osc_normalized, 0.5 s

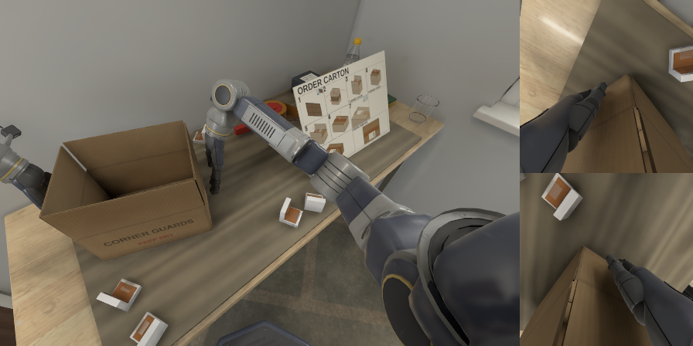R 560 19 144, -3 92 -39, -17 -39 -90, 25, tips 56 104 74, 27 140 101, 4 148 108, -18 140 103, -40 123 85. L 570 250 145, -11 -91 -39, 14 -40 90, 23, tips 55 -104 75, 26 -139 103, 5 -144 111, -18 -139 103, -39 -122 85. Base. Head -20 50. Camera 108 -25 619, 60 -22 -77, -34 -94 0

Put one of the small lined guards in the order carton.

[-0.114, -0.195, 0.638, -0.012, -0.444, 0.000, 0.40, 0.000, 0.000, 0.000, 0.000, 0.011, -0.011, 0.004, 0.024, -0.030, 0.000, -0.004, -0.002, 0.000, 0.000, 0.000, -0.103, 0.199, 0.634, -0.020, -0.444, 0.002, 0.38, 0.000, 0.000, 0.000, 0.005, -0.008, -0.001, -0.009, -0.060, -0.061, -0.001, -0.018, -0.016, -0.006, -0.005, -0.004, 0.000, 0.000, 0.000, 0.000, 0.000]
